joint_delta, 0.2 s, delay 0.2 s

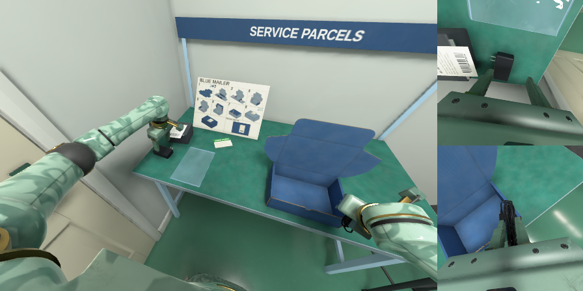R joints 27 55 -39 140 67 -131 -50, 407 -310 154, 53 -30 -79, -48 -87 1, 21. L joints 60 44 -49 75 92 -122 -35, 546 415 110, 1 22 -98, -99 10 1, 70. Torso joints 349. Base. Head 16 45. Camera 141 22 588, 68 20 -70, 28 -96 0

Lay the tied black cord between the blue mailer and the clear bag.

R565274374473533283580497 L500484513401437574392500 B500500500 E500500
